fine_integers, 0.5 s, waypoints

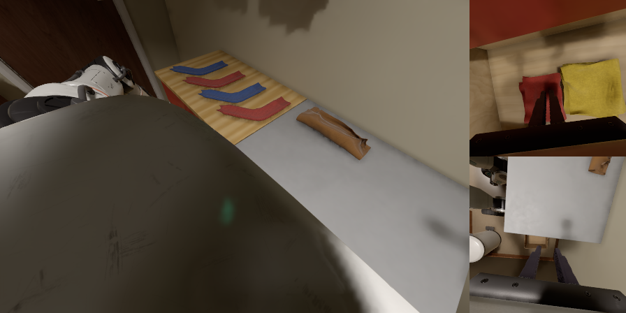R 452 -283 912, 14 0 -99, 99 -1 14, 34. L 243 734 475, 8 23 -97, 2 -97 -23, 8. Base. Head 50 55. Camera 116 55 1177, 37 44 -82, 77 -64 0
45236,-28347,91196,21629,21381,1480,3421,24305,73394,47461,-29046,-103,-1218,844,0,0,0,8717,9613

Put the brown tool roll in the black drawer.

45235,-28347,91196,21629,21382,1482,3421,24261,72259,47411,-29072,-86,-1213,923,1,1,-1,8703,9607
